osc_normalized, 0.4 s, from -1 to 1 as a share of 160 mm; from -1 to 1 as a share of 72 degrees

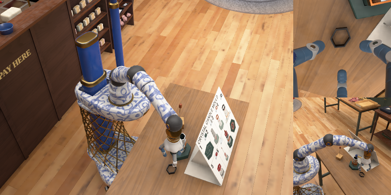R 599 -234 105, 0 1 -100, 98 21 0, 64, tips 0 -40 147, 35 20 147, -34 20 147. Base. Camera 1087 -1041 1387, -45 58 -68, 80 60 -3

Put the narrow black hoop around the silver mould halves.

[0.003, -0.018, -0.316, 0.004, -0.001, -0.011, 0.10, 0.000, 0.000, 0.000, 0.000, 0.000, 0.000, 0.000, 0.000, 0.000, 0.000, 0.000, 0.000]
